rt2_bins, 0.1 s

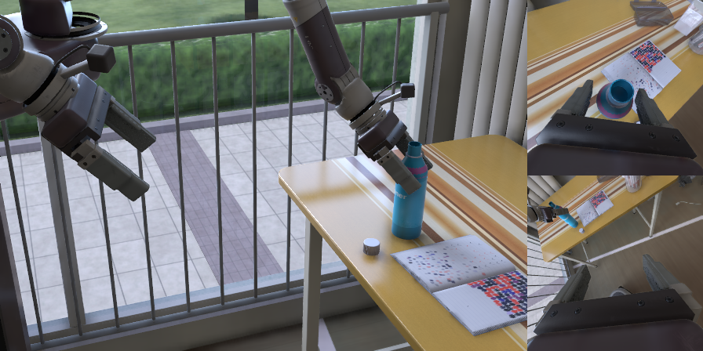R 397 46 323, 40 55 -73, 67 -72 -17, 94. L 497 596 125, 69 20 -69, 27 -96 0, 76. Camera 1047 -470 720, -58 68 -45, 76 65 0

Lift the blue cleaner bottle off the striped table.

0 128 128 128 128 128 128 0 128 128 128 128 128 128 49
